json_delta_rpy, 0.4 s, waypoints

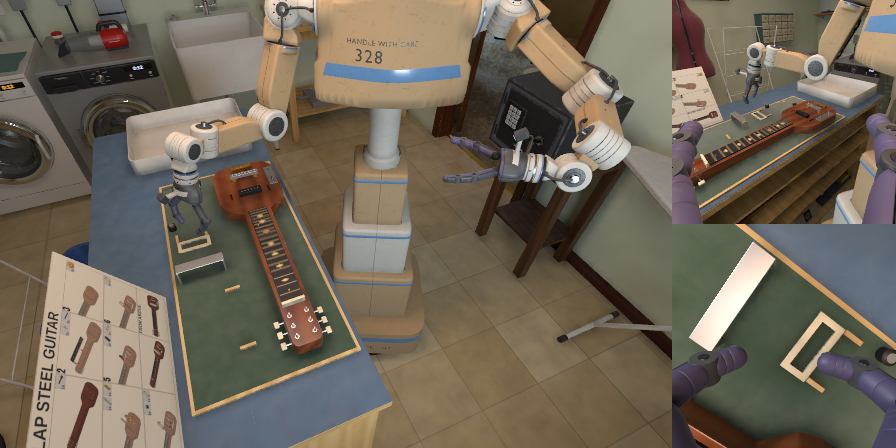R 386 -537 120, 23 -13 -96, -50 -86 0, 51, tips 0 -35 135, 0 32 131. L 381 128 372, -25 -97 -7, -97 25 0, 126, tips 0 75 146, 0 -74 147. Base. Camera 1102 -90 888, -70 -4 -71, -6 100 -1

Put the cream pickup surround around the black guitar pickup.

{"right": {"position": {"x": -16.1, "y": -7.1, "z": -3.3}, "rotation": {"roll": 3.5, "pitch": 6.1, "yaw": -14.7}, "grip": 0.31, "thumb": {"thumb_x": 0.0, "thumb_y": 5.8, "thumb_z": -2.1}, "index": {"index_x": 0.0, "index_y": -9.0, "index_z": -3.0}}, "left": {"position": {"x": -0.1, "y": 0.2, "z": 0.0}, "rotation": {"roll": -0.1, "pitch": 0.1, "yaw": 0.0}}}
